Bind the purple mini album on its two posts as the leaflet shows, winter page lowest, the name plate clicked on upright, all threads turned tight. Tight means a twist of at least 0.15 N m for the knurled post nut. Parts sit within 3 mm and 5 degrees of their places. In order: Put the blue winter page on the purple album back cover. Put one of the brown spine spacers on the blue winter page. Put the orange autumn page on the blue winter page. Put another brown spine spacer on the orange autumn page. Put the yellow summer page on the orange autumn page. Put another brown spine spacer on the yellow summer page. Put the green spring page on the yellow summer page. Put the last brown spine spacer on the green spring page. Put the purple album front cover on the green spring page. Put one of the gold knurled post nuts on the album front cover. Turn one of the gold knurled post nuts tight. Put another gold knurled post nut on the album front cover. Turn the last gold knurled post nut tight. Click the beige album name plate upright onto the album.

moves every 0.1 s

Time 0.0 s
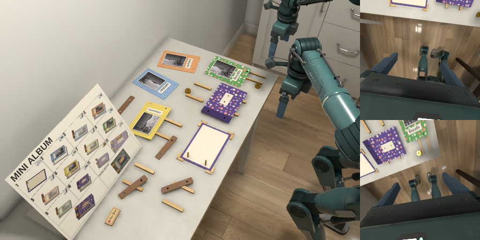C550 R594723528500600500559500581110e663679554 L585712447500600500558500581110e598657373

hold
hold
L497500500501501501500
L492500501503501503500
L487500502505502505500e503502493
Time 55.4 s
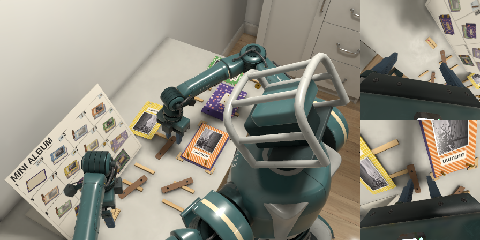C550 R494770457501600500581499441035e561704490 L452740376500600500487500599110e453700303

R474503499
R485502500500501501500
R494501500
hold
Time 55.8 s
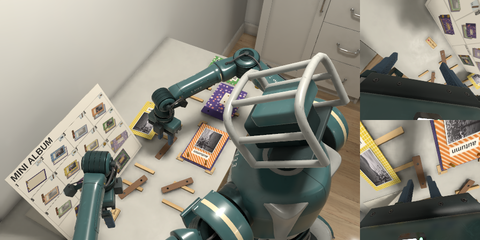C550 R488770456500600500580500440035e556705486 L452740376500600500487500599110e453700303

hold
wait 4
R499504498502500499500
R498510497503500498500
R497516495505500496500
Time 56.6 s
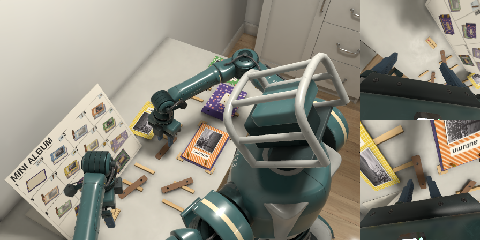C550 R488772456501600502580500440035e554706485 L452740376500600500487500599110e453700303

R497519495506500496500
R498518495504500497500
R499515498
R500510500
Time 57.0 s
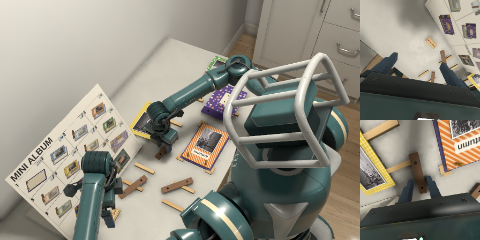C550 R487779454506600508580500440035e550709481 L452740376500600500487500599110e453700303

R500506500
R500503500
hold
R500500500
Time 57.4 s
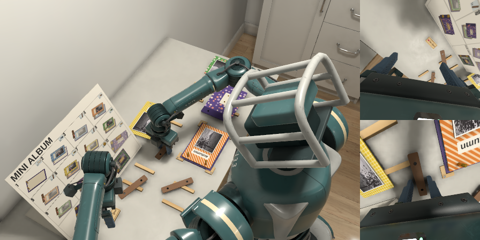C550 R487781454506600508580500440035e549710481 L452740376500600500487500599110e453700303

R500500500501500500465
hold
hold
hold
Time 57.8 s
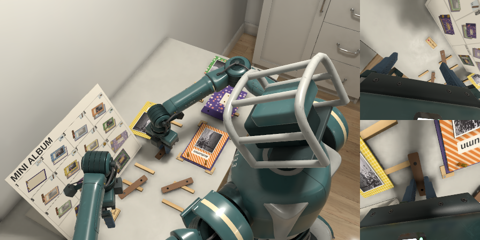C550 R487781454506599508580500440022e549709481 L452740376500600500487500599110e453700303

hold
hold
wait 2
R500494500
R500487500
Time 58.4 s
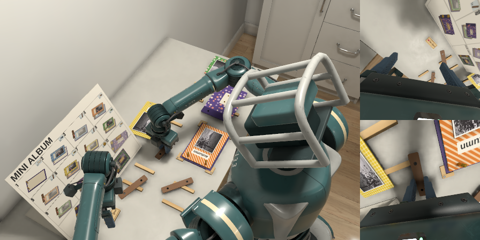C550 R487780454506599508580500440021e549709481 L452740376500600500487500599110e453700303

R502480498499504500500
R505477495499509500500
R510481490499518501500
R514488485499527501500
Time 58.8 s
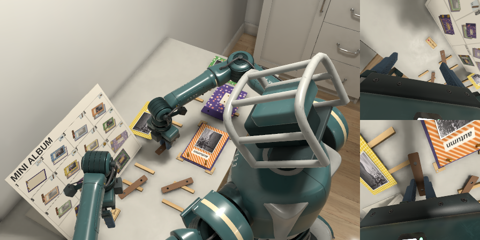C550 R488773453506600507574501433021e551705482 L452740376500600500487500599110e453700303

R517494482498533501500
R518496481498535502500
R519498480499536502500
R519499480499537502500e506494504
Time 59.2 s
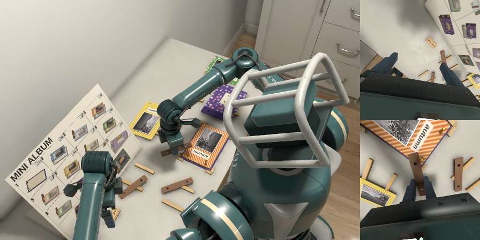C550 R496770445505600502534501406021e555704485 L452740376500600500487500599110e453700303

R519500480499536502500
R519500481499537502500
R518501482500535502500
R516502484500532502500
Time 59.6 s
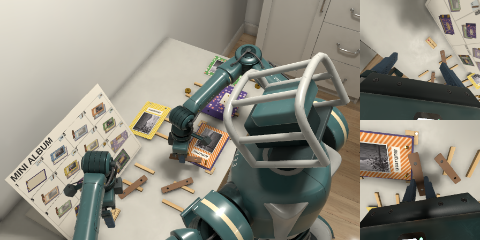C550 R504770437502600500482500402021e557702487 L452740376500600500487500599110e453700302

R512502488501525501500
R508501492500516500500
R504500495500508500500
hold
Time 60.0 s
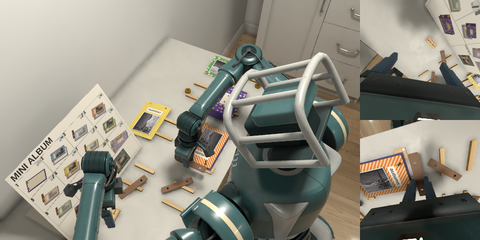C550 R508771432500600500452500412021e557702487 L452740376500600500487500599110e453700302

R500500500
hold
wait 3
R503501506
R507503513
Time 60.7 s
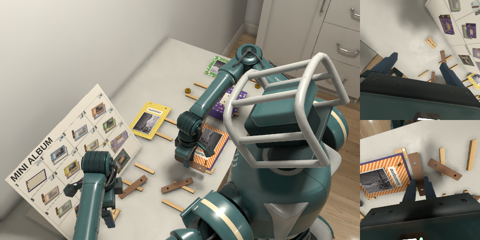C550 R509771433500600500451500413021e558702487 L452740376500600500487500599110e453700302

R511505519499500501500
R513506522
R511506518
R507507512
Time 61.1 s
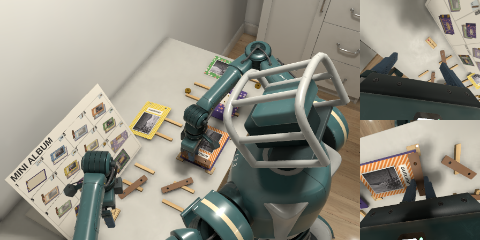C550 R513773441499600499451499413021e567703492 L452739376500600500487500599110e453700302

R503510506
R501513502
R500514500
R500512500
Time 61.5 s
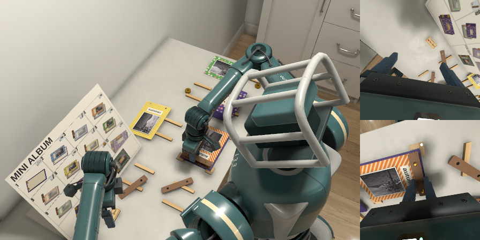C550 R514778443500600499452499413021e567706493 L452740376500600500487500599110e453700302

R500507500
hold
R500501500
hold
R500501500499500500510
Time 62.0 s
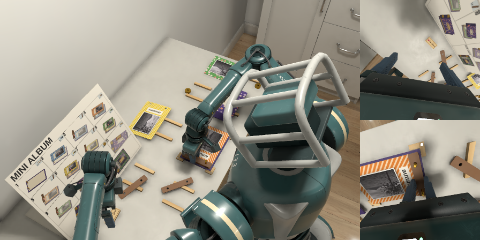C550 R514780443500600499451499413021e567707493 L452740376500600500487500599110e453700302

R500501500499500500509
hold
hold
hold
R500499501
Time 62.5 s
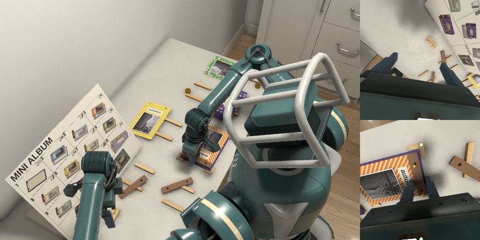C550 R514780443500600499452498413030e567707493 L452740376500600500487500599110e453700302

R500496501
R499487502500501500500
R496478504500503500540
R489477512500511500540
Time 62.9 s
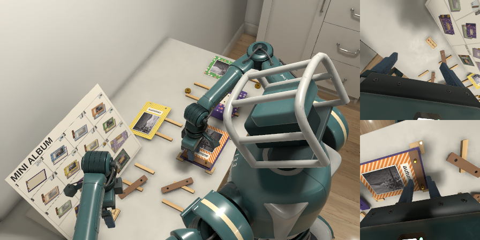C550 R513773444499600499448498414038e568704493 L452740376500600500487500599110e453700303

R480480521500520500540
R473486530500527500540e497492498
R468491535501532500540e493492496
R467495537501533500500
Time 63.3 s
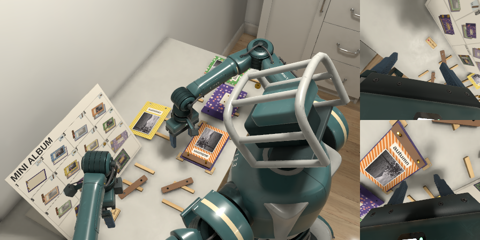C550 R501768457499600499418499443074e567701493 L452740376500600500487500599110e453700303

R466497538500534500500
R466499537500534500500
R466501537501534500500
R466503536501533500500
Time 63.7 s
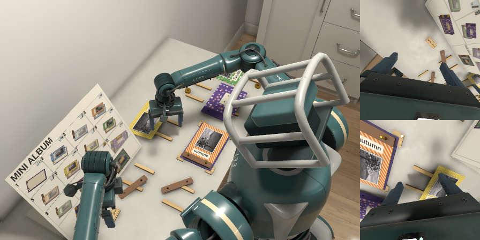C550 R487767472499600500401499488091e561702489 L452739376500600500487500599110e453700303

R466504537501534500500
R467505537501533500500
R470506534501530500500
R476505526501523500500
